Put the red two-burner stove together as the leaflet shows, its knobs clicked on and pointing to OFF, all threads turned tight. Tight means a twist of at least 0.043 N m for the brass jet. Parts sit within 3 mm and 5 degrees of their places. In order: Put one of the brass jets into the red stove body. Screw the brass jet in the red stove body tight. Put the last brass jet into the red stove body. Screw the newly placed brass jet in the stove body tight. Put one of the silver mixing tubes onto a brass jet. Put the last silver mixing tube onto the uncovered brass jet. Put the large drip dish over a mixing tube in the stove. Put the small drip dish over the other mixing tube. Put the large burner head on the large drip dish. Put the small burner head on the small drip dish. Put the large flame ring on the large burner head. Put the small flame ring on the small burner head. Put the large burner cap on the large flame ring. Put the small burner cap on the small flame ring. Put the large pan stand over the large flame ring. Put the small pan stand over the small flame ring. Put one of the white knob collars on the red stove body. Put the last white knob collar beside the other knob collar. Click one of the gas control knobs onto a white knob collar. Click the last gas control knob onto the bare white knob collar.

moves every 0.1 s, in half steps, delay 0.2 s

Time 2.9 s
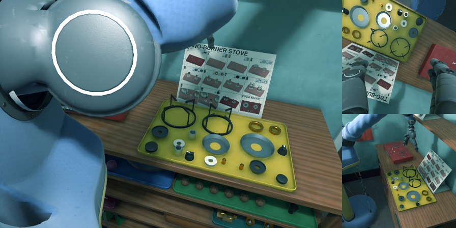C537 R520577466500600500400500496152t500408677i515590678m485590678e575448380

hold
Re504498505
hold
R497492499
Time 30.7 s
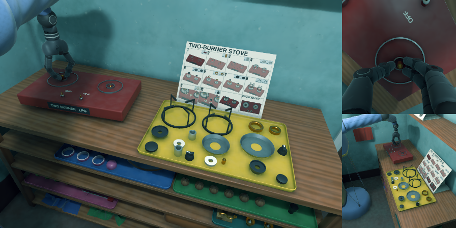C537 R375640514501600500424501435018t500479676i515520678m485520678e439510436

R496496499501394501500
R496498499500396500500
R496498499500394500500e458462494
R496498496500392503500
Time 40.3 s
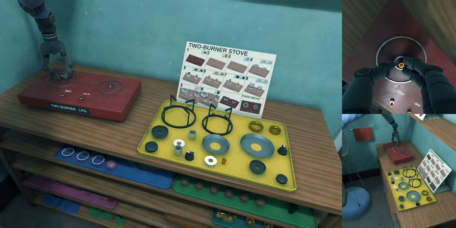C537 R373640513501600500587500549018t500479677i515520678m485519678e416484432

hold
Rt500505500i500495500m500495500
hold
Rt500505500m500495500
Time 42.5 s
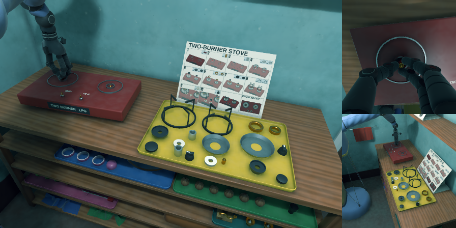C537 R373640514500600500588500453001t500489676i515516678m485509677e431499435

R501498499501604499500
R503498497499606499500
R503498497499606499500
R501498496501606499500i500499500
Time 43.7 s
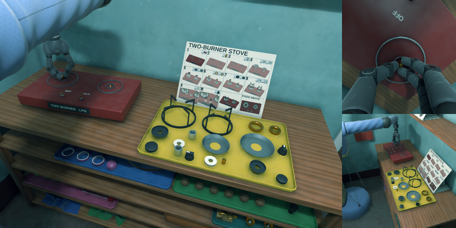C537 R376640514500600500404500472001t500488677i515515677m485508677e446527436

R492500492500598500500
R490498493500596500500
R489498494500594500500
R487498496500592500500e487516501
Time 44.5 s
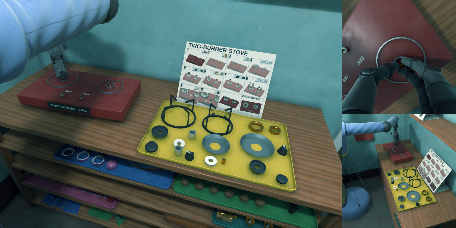C537 R375640512500600500461500592000t500488677i515514677m485508677e448538435

R490498499500524500500
hold
hold
Ri500499500
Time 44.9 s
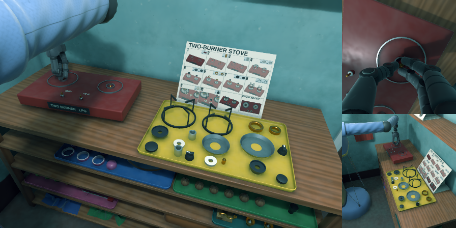C537 R375640512501600499497501600000t500489677i515514677m485508677e447538435

Rt500501499i500500501m500501500
Rt500496499i500503500m500506500
Rt500491500i500505501m500510501
Rt500491500m500511501
Rm500510501
Rm500507500
Rm500501500
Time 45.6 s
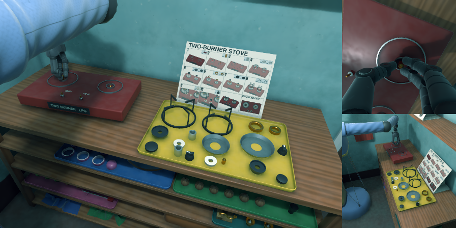C537 R374640512500600499497501600013t500481676i515518678m485516678e447538435

R499496499501496499500
R499498499500466500500m500498500e492480503
R501498499500428500500
R503496500501408501500
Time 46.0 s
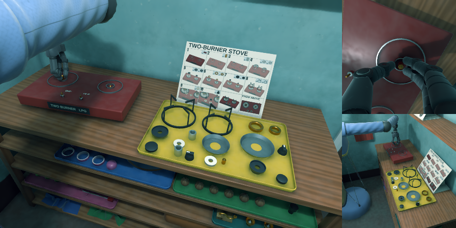C537 R374640512501600500495500600019t500479676i515519678m485521678e447537435

R501498499500406500500e493476504
R501498501500402500500
R501496501500400500500e489468503
R503496503500400500500
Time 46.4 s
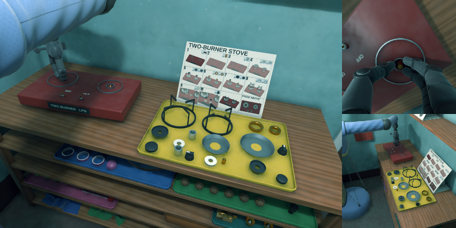C537 R374640512501600500438500579018t500479676i515519678m485520678e447531436

R499498501499400501500
R499500501499400501500e483472503
R500496503500400500500
R499498501500398500500
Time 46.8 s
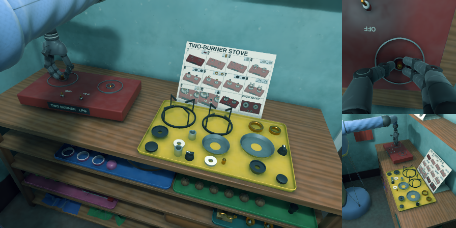C537 R375640513501600500401501514018t500479676i515519678m485520678e445524436

R496498501500396500500e476462501
R496498501500394500500
R496498501500394500500
R494498500500394503500e469462500
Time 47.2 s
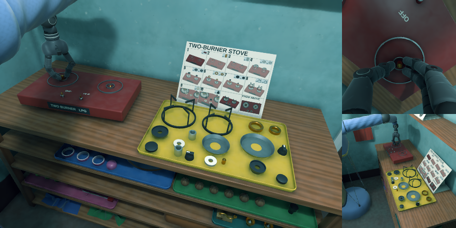C537 R375640514501600500419501441018t500479676i515519678m485520678e441515437

R496498499500394503500
R497498497500394500500
R494498497500394500500
R496498499500394503500
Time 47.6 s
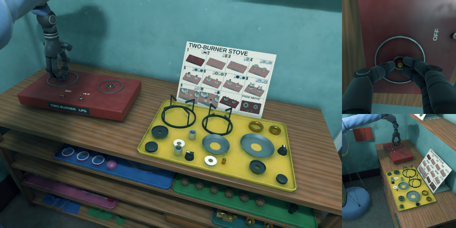C537 R374640515500600500486500401018t500479676i515519678m485519678e435505436

R500498497500394503500
R503498497501394501500e462460493
R501498499501392501500i500501500
R500498500499394501500
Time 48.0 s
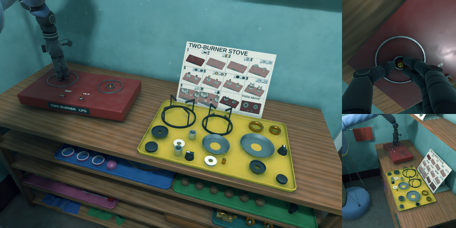C537 R373640515501600500562499421018t500479676i515519678m485519678e428496435

R500498503499404501500
R500498503500412503500
R499498501501438501500e482496499
R499496499501474501500
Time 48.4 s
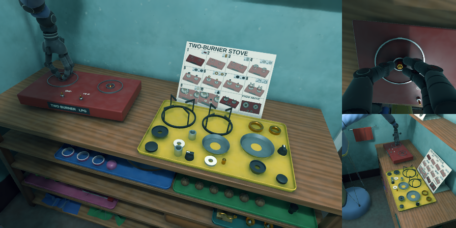C537 R373640515501600499599499488018t500479676i515519678m485519678e418488433

hold
R500498497500500500500
R500498497
Ri500499500
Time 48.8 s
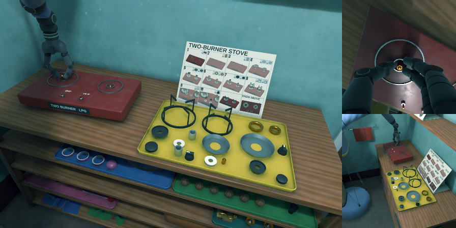C537 R373640515500600500599500516018t500479676i515520678m485519678e416486433

Rt500504500i500495500m500496500
hold
Rt500504500i500499500m500495500
Rt500504500i500501499m500495500
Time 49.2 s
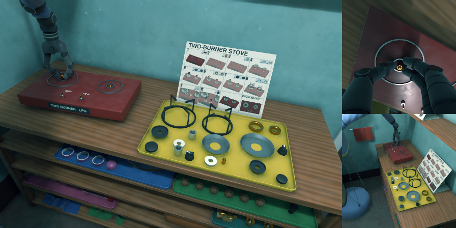C537 R373640515501600500599499516017t500480676i515519678m485519678e416486433

Rt500504500m500495500
Rt500502499i500497499m500498499
Rt500507496i500492498m500494497
Rt500512495i500489497m500491496
Rt500506498i500496499m500495498
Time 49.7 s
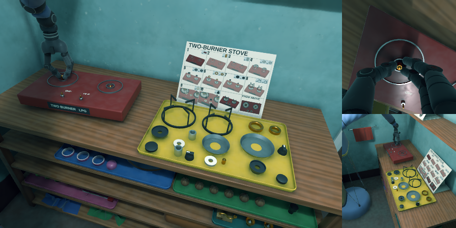C537 R373640515501600500599499516010t500484677i515518678m485515679e416486433

Rt500503499
R501496501500528500500t500504498i500501500m500494498e521524507
R503498500501570499500t500503499i500501501m500495499
R507498499501598499500t500504499i500499501m500494498
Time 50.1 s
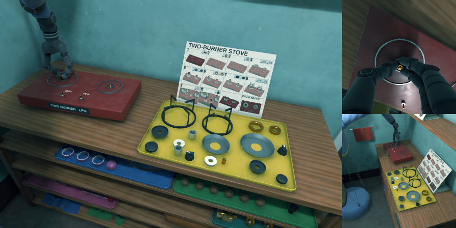C537 R373640515501600500599500516004t500486675i515510676m485514678e416486433

R507496499501606499500t500506498i500498500m500493498
R507498496501608499500t500508497i500497499m500492497
R506498494501608499500t500510496i500496498m500492497
R504498493500610500500t500511495i500496498m500491496
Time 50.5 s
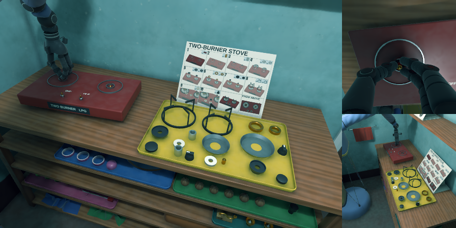C537 R374640515500600500588500453004t500486676i515510677m485513678e426493435

R504498490499610499500t500512494i500496498m500490495
R503498489499608499500i500498499m500490496
R500498489500606497500t500513494i500498499e523544503
R499496487499604499500t500513495
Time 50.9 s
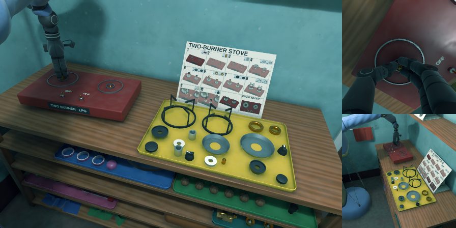C537 R375640515500600500525500403000t500486676i515506674m485512677e436503436

R497496486499602499500i500499500
R496498487500602500500
R493498487500604500500t500514494
R493498487499602499500e506542503
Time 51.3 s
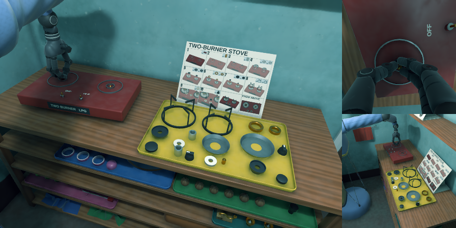C537 R375640513500600500448500414000t500486676i515504674m485512677e442512436

R489496489499600499500
R487496490499598499500
R486498492500598500500
R486498492500598500500
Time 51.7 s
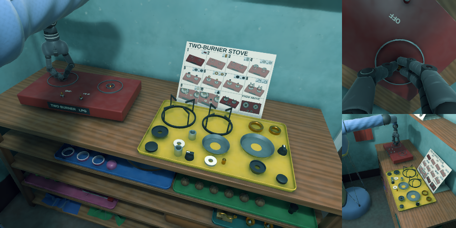C537 R375640513501600500403501476000t500486676i515504674m485512678e446521436

R483496494500600500500e490534499
R483496497500598500500i500499500m500487495
R484498501500598500500
R487500504500598500500
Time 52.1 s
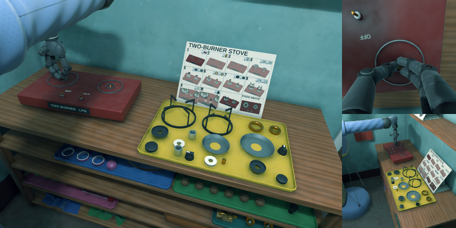C537 R374640512501600500413501549000t500488675i515504674m485514678e446529436

R489500503500580500500
R492500500500540500500
Rt500510496m500484493
hold
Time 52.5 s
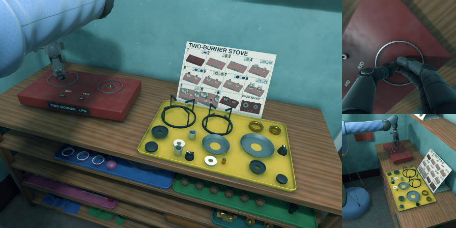C537 R373640512501600499464501593000t500489675i515504674m485515679e445535436

hold
Rt500505498m500491497
Rt500501500m500499500
Rt500499500i500501500m500501500
Rt500497500i500503500m500502500
Rt500496499i500505500m500503499
Rt500494500i500508501m500504499
Rt500492501i500510502m500503499
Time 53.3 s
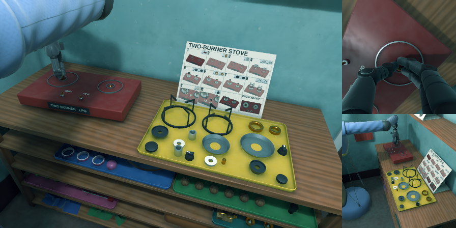C537 R372640513501600499468501595000t500488675i515505674m485517679e445536436

Rt500494502i500509503m500501500
Ri500507503
Rt500499501
hold
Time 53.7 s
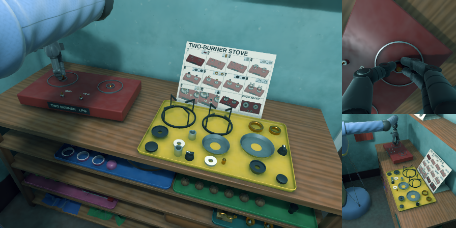C537 R372640513501600499468501595015t500480675i515515676m485520678e445536436

hold
R500478497m500499499e497478503
R504460496501498499500e504450501
R521458484503492500500m500499500e530434499
R541472470500484500500e548430494
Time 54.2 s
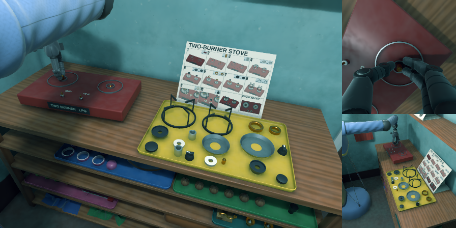C537 R372639512501600499468501595018t500479676i515519678m485520678e445534436

R571482455499474501500e574422483
R593486440499466501500e598438473
R607484432499460501500e612458464
R607490429497458500500e612474459
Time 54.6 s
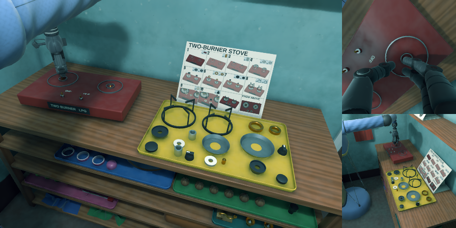C537 R381633507501600501457500590017t500479676i515519678m485519678e456518434

R607494429497458500500e609478453
R607496429497460500500e605478449
R603496431497460500500e600478445
R603500431497458500500e595482442
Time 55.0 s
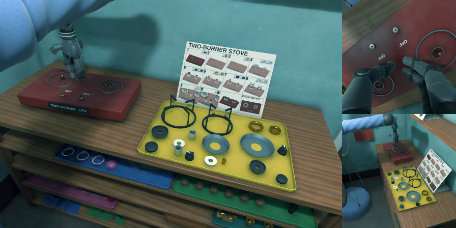C537 R404631493501600501432500573017t500479676i515519678m485519678e481509425

R605500432497458500500e593486438
R607502432497460500500e593488432
R605504432497460500500e586488431
R602506432497460500500e579486429
